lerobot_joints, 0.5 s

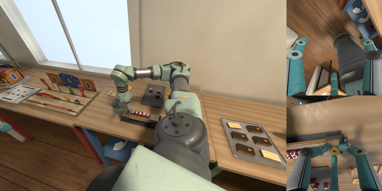R joints 67 80 -67 120 -130 112 -153, 366 -424 75, 0 0 -100, 91 -42 0, 28, tips 0 -22 146, 19 11 146, -20 11 146. L joints 119 16 -90 90 -104 121 -55, 451 29 318, 0 0 -100, 0 -100 0, 142, tips 0 82 147, 71 -41 147, -71 -41 147. Torso joints 348. Base. Head -62 39. Camera 65 -78 553, 36 -68 -64, -89 -47 0
{"right_j1.pos": 66.5, "right_j2.pos": 80.3, "right_j3.pos": -67.2, "right_j4.pos": 119.5, "right_j5.pos": -130.0, "right_j6.pos": 111.8, "right_j7.pos": -152.9, "right_grip.pos": 20, "right_thumb_x.pos": 0.0, "right_thumb_y.pos": -21.8, "right_thumb_z.pos": 146.1, "right_index_x.pos": 18.9, "right_index_y.pos": 11.0, "right_index_z.pos": 146.3, "right_middle_x.pos": -19.9, "right_middle_y.pos": 11.3, "right_middle_z.pos": 146.0, "left_j1.pos": 118.7, "left_j2.pos": 16.3, "left_j3.pos": -89.7, "left_j4.pos": 90.3, "left_j5.pos": -103.8, "left_j6.pos": 121.0, "left_j7.pos": -55.4, "left_grip.pos": 100, "left_thumb_x.pos": 0.0, "left_thumb_y.pos": 82.0, "left_thumb_z.pos": 146.6, "left_index_x.pos": 71.1, "left_index_y.pos": -41.1, "left_index_z.pos": 146.5, "left_middle_x.pos": -71.1, "left_middle_y.pos": -41.0, "left_middle_z.pos": 146.5, "t1.pos": 348.1, "forward.pos": 0.0, "left.pos": 0.0, "turn_left.pos": 0.0, "pan.pos": -62.3, "tilt.pos": 39.3}

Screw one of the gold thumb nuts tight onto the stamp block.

{"right_j1.pos": 62.3, "right_j2.pos": 80.0, "right_j3.pos": -62.6, "right_j4.pos": 119.2, "right_j5.pos": -130.7, "right_j6.pos": 112.6, "right_j7.pos": -107.4, "right_grip.pos": 5, "right_thumb_x.pos": 0.0, "right_thumb_y.pos": -15.2, "right_thumb_z.pos": 144.4, "right_index_x.pos": 9.6, "right_index_y.pos": 5.9, "right_index_z.pos": 142.7, "right_middle_x.pos": -11.3, "right_middle_y.pos": 6.6, "right_middle_z.pos": 143.1, "left_j1.pos": 118.7, "left_j2.pos": 16.3, "left_j3.pos": -89.7, "left_j4.pos": 90.3, "left_j5.pos": -103.8, "left_j6.pos": 121.0, "left_j7.pos": -55.4, "left_grip.pos": 100, "left_thumb_x.pos": 0.0, "left_thumb_y.pos": 82.0, "left_thumb_z.pos": 146.6, "left_index_x.pos": 71.1, "left_index_y.pos": -41.1, "left_index_z.pos": 146.5, "left_middle_x.pos": -71.1, "left_middle_y.pos": -41.0, "left_middle_z.pos": 146.5, "t1.pos": 348.1, "forward.pos": 0.0, "left.pos": 0.1, "turn_left.pos": 0.0, "pan.pos": -62.2, "tilt.pos": 39.3}
